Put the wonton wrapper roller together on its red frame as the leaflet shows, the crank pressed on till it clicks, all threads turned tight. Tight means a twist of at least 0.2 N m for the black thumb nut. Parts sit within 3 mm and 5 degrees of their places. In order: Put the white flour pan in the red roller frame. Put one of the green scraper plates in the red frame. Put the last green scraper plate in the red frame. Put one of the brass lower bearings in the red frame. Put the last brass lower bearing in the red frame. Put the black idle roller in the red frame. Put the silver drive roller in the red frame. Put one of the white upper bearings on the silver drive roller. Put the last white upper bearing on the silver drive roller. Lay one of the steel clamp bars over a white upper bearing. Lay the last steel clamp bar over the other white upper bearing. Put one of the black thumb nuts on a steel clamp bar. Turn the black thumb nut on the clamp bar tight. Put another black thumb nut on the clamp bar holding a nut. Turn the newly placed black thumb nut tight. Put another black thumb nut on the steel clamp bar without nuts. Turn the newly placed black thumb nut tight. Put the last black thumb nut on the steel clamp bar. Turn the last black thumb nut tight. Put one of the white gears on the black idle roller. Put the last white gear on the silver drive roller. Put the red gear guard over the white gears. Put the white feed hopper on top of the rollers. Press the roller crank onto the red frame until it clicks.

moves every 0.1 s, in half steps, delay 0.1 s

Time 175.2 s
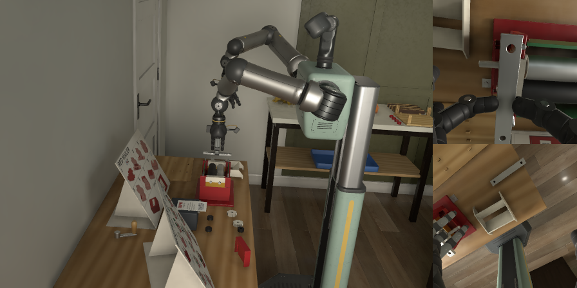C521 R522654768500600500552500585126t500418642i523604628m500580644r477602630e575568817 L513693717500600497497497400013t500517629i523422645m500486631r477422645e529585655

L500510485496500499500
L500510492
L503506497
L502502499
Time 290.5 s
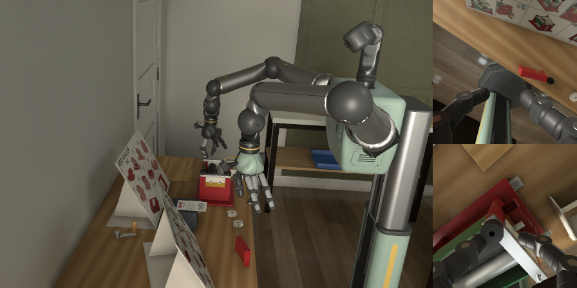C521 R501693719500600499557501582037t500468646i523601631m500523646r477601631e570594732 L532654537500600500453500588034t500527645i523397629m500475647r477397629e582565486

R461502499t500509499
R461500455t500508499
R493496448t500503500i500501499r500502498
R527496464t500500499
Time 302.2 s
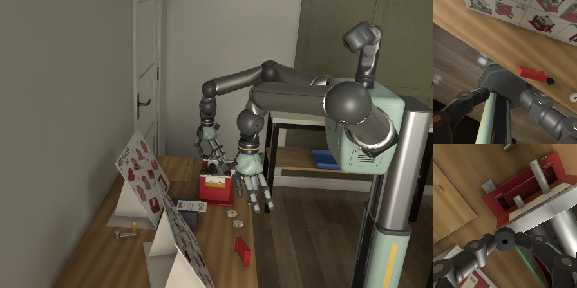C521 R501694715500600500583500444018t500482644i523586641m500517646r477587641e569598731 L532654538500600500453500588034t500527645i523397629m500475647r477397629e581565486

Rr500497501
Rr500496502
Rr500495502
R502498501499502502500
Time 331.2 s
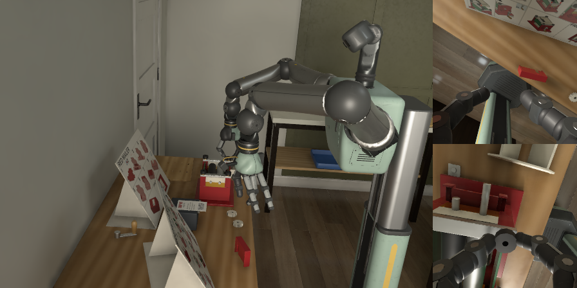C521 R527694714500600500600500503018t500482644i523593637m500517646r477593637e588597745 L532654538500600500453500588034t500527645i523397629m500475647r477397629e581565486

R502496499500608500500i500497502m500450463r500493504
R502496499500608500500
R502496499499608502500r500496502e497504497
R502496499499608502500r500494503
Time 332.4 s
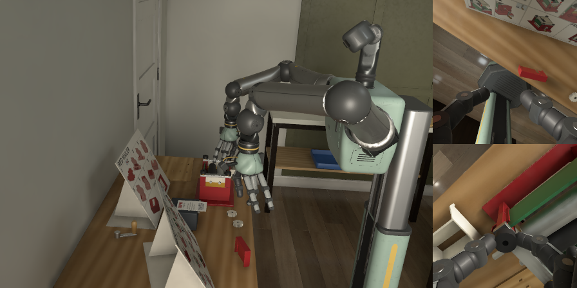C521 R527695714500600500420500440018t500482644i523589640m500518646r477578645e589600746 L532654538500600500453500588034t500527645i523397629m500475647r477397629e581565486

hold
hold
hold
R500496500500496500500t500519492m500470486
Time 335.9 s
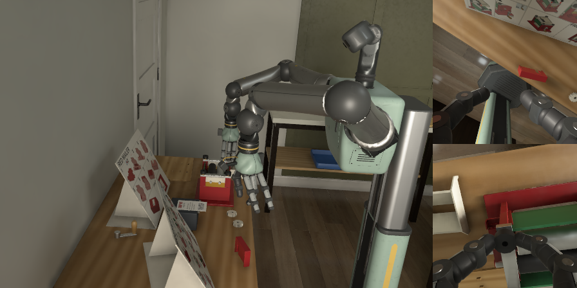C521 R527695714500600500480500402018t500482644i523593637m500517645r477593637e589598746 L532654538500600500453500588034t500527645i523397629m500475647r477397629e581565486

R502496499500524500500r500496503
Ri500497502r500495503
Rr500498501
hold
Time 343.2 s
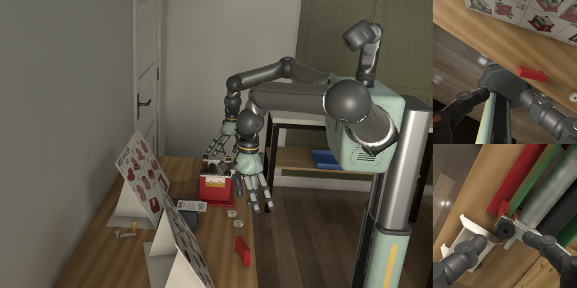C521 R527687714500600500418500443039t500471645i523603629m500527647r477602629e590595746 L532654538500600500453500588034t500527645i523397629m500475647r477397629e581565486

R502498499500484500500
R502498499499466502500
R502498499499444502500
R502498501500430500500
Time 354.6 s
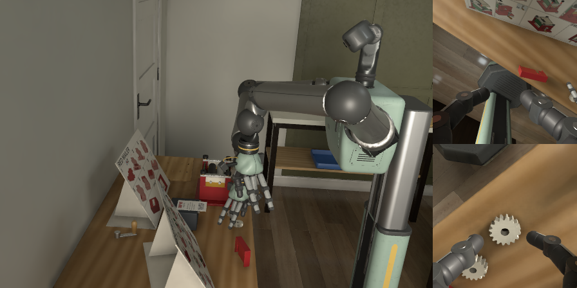C521 R536722626500600500444500417048t500467645i523601631m500532647r477602629e544611688 L532654537500600500453500588034t500527645i523397629m500475647r477397629e581565486

R501510502
R501510502
R502510501
R504510501500498500500
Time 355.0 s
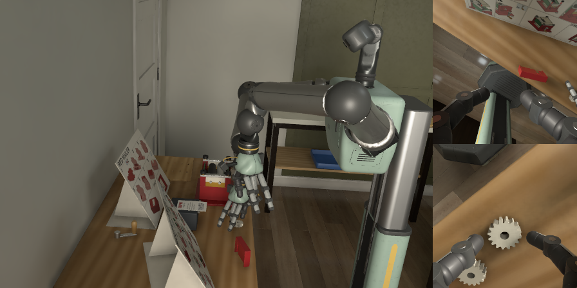C521 R536725626500600500444500417048t500467645i523601631m500532647r477602629e544613688 L532654538500600500453500588034t500527645i523397629m500475647r477397629e581565486

R503510503
R501510502
hold
R502500501
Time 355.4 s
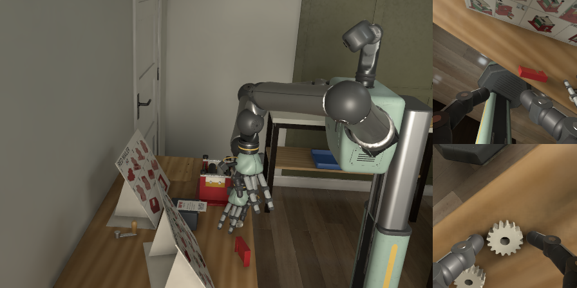C521 R536727626500600500445500417047t500467645i523601631m500532647r477602629e544614687 L532654538500600500453500588034t500527645i523397629m500475647r477397629e581565486

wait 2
Rt500503500i500502498m500497500
Rt500506500m500494500
Rt500509500m500490500
Rt500508500m500492500
Rt500508498i500502498m500488497r500499502
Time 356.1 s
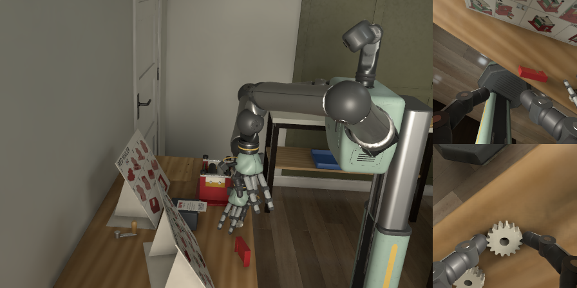C521 R536727626500600500445500417033t500474645i523600632m500525647r477602629e544615687 L532654537500600500453500588034t500527645i523397629m500475647r477397629e581565486

Rt500521492i500499500m500469486r500497503
Rt500533483i500497503m500452470r500494505
Rt500536481i500495504m500450466r500494505
Rt500536481i500495504m500449466r500494505
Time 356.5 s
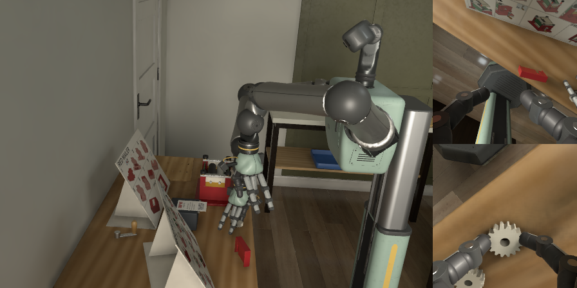C521 R536727626500600500445500417028t500477644i523595636m500523646r477597634e544615687 L532654538500600500453500588034t500527645i523397629m500475647r477397629e581565486

Ri500495504r500494505
Ri500496503r500493505
Ri500497502r500493504
hold
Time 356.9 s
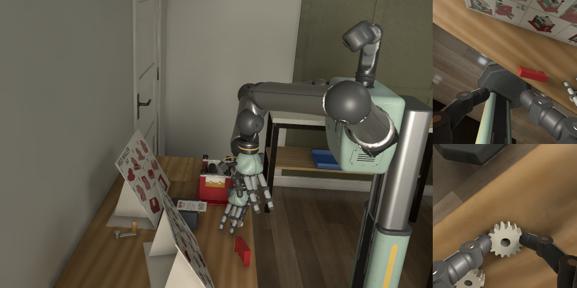C521 R536727626500600500445500417028t500477644i523591639m500523646r477590639e544615687 L532654537500600500453500588034t500527645i523397629m500475647r477397629e581565486

R501490502498502499500i500498501r500494504
R503466505494502500500i500498501r500493504e503478524
R503448509487504500500i500497502e510464551
R505448512475510501500i500496502r500497501
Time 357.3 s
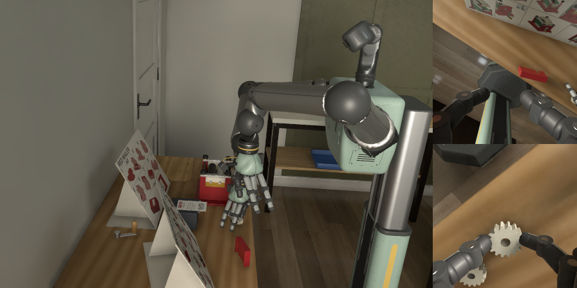C521 R536719626500600493442494419028t500477644i523587641m500523646r477582644e545610693 L532654537500600500453500588034t500527645i523397629m500475647r477397629e581565486

R507456517466512500500r500498501
R508462521465512498500i500498501r500497501
R507464525463514497500i500497501
R507466525463514497500
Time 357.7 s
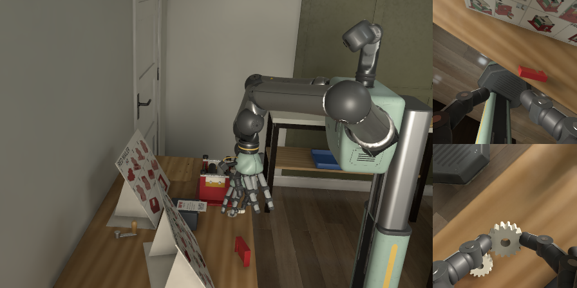C521 R537712630499595470435476428028t500477644i523584643m500523646r477579645e556610716 L532654538500600500453500588034t500527645i523397629m500475647r477397629e581565486

R508468528463512497500
R510468528464512495500i500496502r500499500
R510470528464512495500
R510472530464510495500e577506563
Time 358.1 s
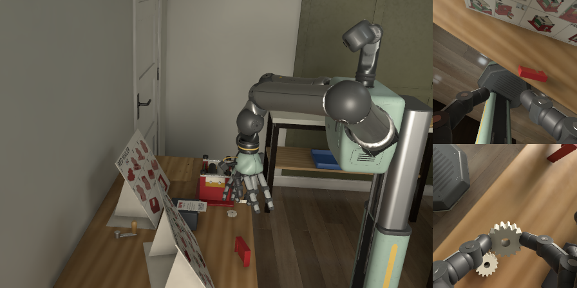C521 R539705635497584445428460443028t500477644i523579645m500523646r477577645e574612735 L532654538500600500453500588034t500527645i523397629m500475647r477397629e581565486

R510472530464510493500
R509470532463510491500
R510472530463508491500
R510474528463508491500
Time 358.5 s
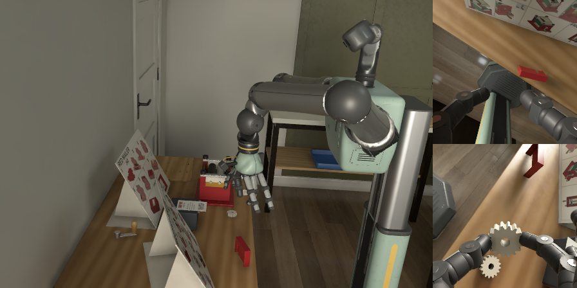C521 R541698642497566425422451461028t500477644i523578645m500523646r477577645e590614746 L532654538500600500453500588034t500527645i523397629m500475647r477397629e581565486

R508474528465508491500
R508472528463508491500
R510472528464506489500
R510474528464506489500
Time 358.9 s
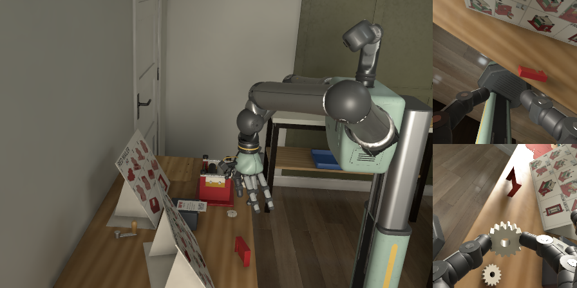C521 R543692648496543410417449479028t500477644i523578645m500523646r477577645e600616750 L532654538500600500453500588034t500527645i523397629m500475647r477397629e581565486

R509472526464506489500
R509472526464504489500
R509474526464502489500
R509476526466502490500
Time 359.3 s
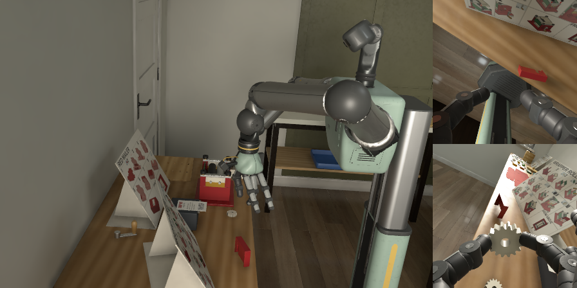C521 R544685654496517402412453495028t500477644i523578645m500523646r477577645e605618751 L532654538500600500453500588034t500527645i523397629m500475647r477397629e581565486

R508478521469502491500
R508482515477502493500
R506488508487500496500
hold
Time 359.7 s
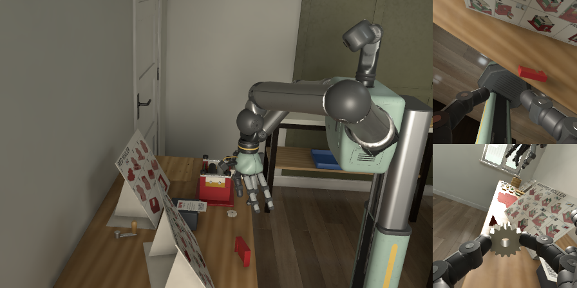C521 R545681658495500400410457504028t500477644i523578645m500523646r477577645e607622751 L532654538500600500453500588034t500527645i523397629m500475647r477397629e581565486

R502498499498500499500
hold
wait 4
R503498497
hold
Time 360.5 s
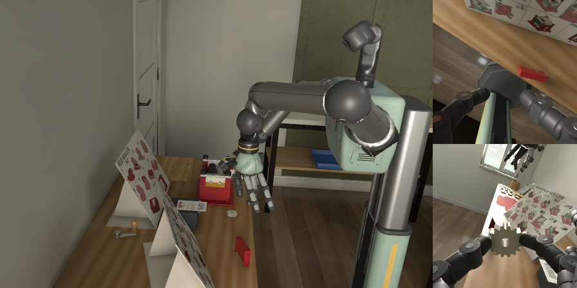C521 R545681658495500400410458504028t500477644i523578645m500523646r477577645e607622751 L532654538500600500453500588034t500527645i523397629m500475647r477397629e581565486

hold
hold
B501496500
B502486500
B504474500
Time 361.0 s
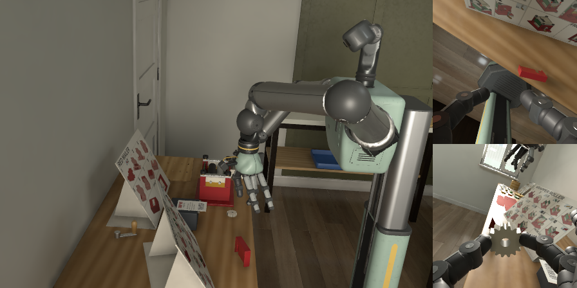C521 R545681658495500400410458504028t500477644i523578645m500523646r477577645e607622753 L532654538500600500453500588034t500527645i523397629m500475647r477397629e581565489

B506464500
B508455499
B509447499
B510442500
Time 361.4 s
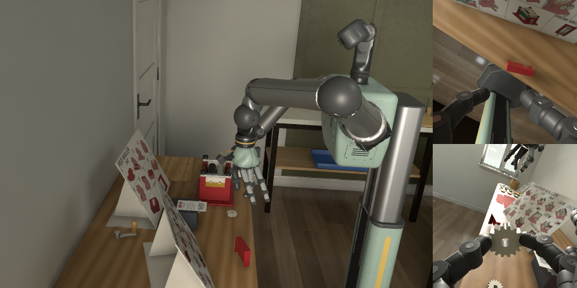C521 R543681676495500400410458505028t500477644i523578645m500523646r477577645e604622773 L529654556500600500453500588034t500527645i523397629m500475647r477397629e578565508

B510439500
B510438500
B510439499
B510443499
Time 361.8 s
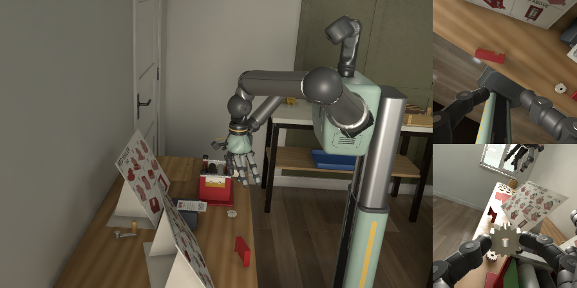C521 R539681703495500400410458505028t500477644i523578645m500523646r477577645e601622800 L526654584500600500453500588034t500527645i523397629m500475647r477397629e574565535

B509448500
B507457500
B506465500
B504474500
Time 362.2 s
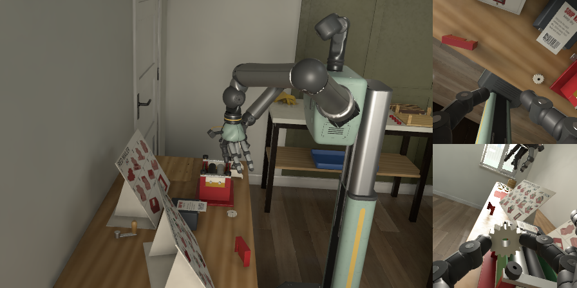C521 R536681727495499400410458505028t500477644i523578645m500523646r477577645e598622820 L522654608500600500453501588034t500527645i523397629m500475647r477397629e572565555

B502486500
hold
hold
R502498494
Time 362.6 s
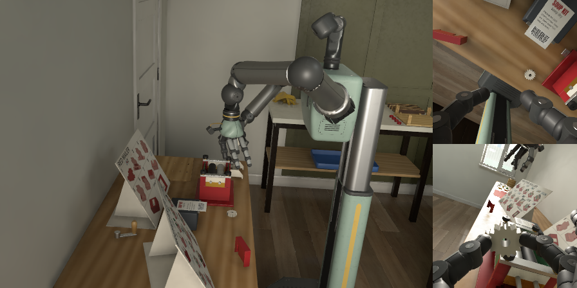C521 R536681730495500400410458505028t500477644i523578645m500523646r477577645e598622823 L522654611500600500453500588034t500527645i523397629m500475647r477397629e571565559

hold
hold
hold
hold
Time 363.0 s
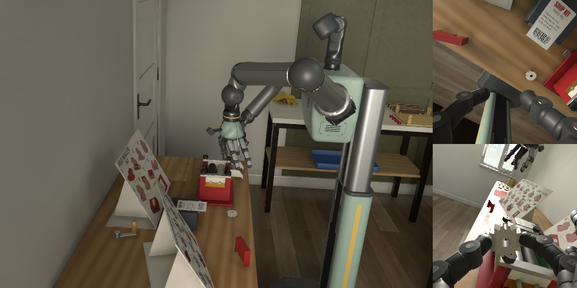C521 R536681730495500400410458505028t500477644i523578645m500523646r477577645e598622823 L522654611500600500453500588034t500527645i523397629m500475647r477397629e571565559

hold
hold
hold
R484518506
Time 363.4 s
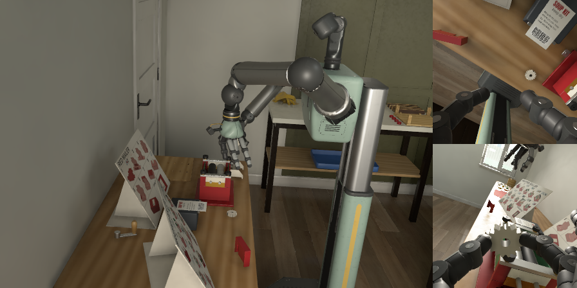C521 R536681730495500400410458505028t500477644i523578645m500523646r477577645e598622823 L522654611500600500453500588034t500527645i523397629m500475647r477397629e571565559

R463538512
R448552513
R439560515
R437564516
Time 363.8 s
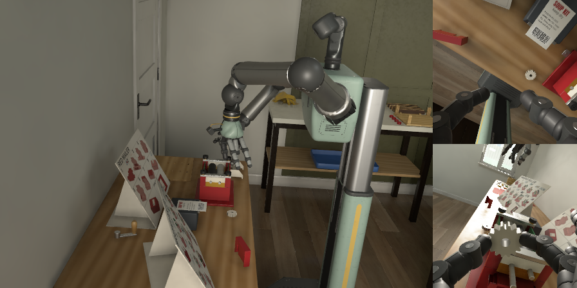C521 R525692733495499400409458505028t500477644i523578645m500523646r477577645e589631818 L522654611500600500453500588034t500527645i523397629m500475647r477397629e571565559

R437562516
R439560507
R447552495
R465534477
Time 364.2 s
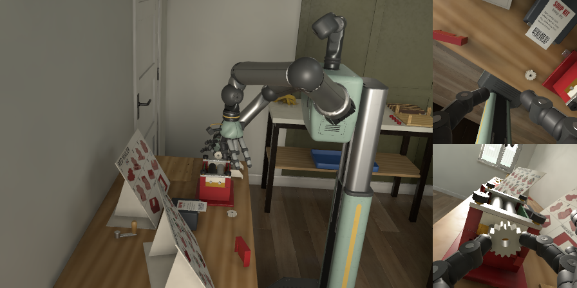C521 R513704735495499400409458505028t500477644i523578645m500523646r477577645e579644807 L522654611500600500453500588034t500527645i523397629m500475647r477397629e571565559

R486514464
R497502474
R502498492
hold
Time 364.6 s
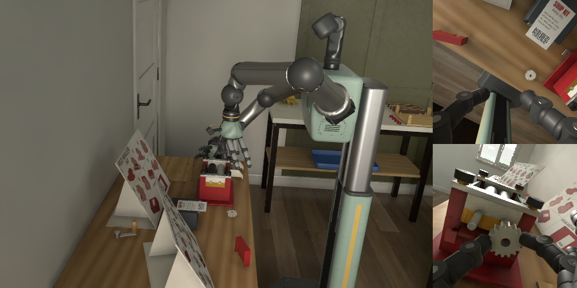C521 R509707730495499400410458505028t500477644i523578645m500523646r477577645e577646804 L522654611500600500453500588034t500527645i523397629m500475647r477397629e571565559

hold
hold
hold
R503498497
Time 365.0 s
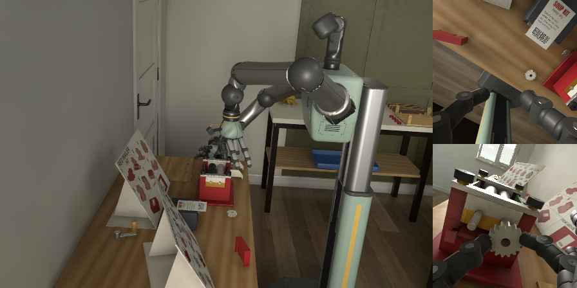C521 R509707730495499400410458505028t500477644i523578645m500523646r477577645e577646804 L522654611500600500453500588034t500527645i523397629m500475647r477397629e571565559

R504498493
R505496489
R503496489
R503498489
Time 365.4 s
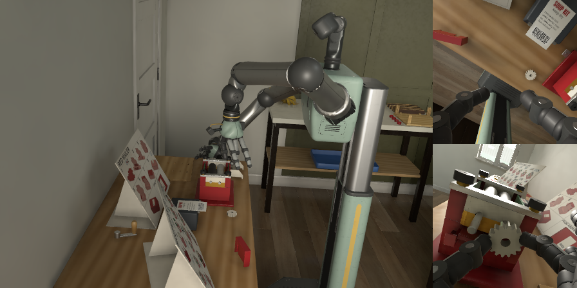C521 R510707728495500400410458505028t500477644i523578645m500523646r477577645e577646804 L522654611500600500453500588034t500527645i523397629m500475647r477397629e571565559

R503498489
R502498488
R502498488m500449465
R502498488
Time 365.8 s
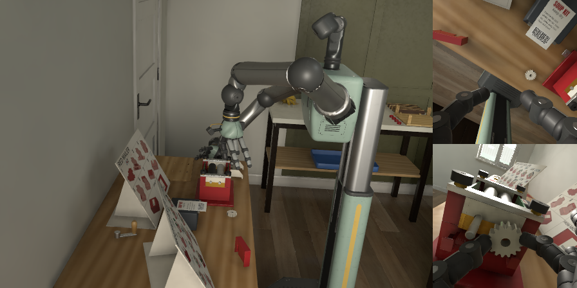C521 R510707726495499400410458505028t500477644i523578645m500523645r477577645e577646804 L522654611500600500453500588034t500527645i523397629m500475647r477397629e571565559

R502498488
R502498488
R502498488
R502498488
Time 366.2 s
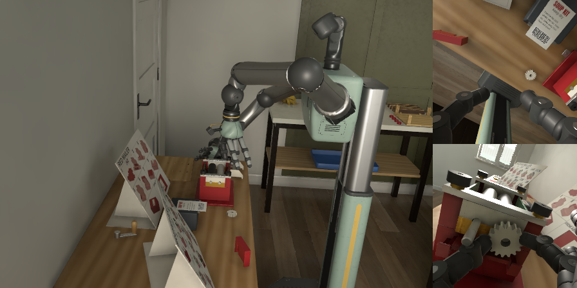C521 R510707723495499400410458505028t500477644i523578645m500523645r477577645e576646803 L522654611500600500453500588034t500527645i523397629m500475647r477397629e571565559

R503498489
R502498492
hold
hold
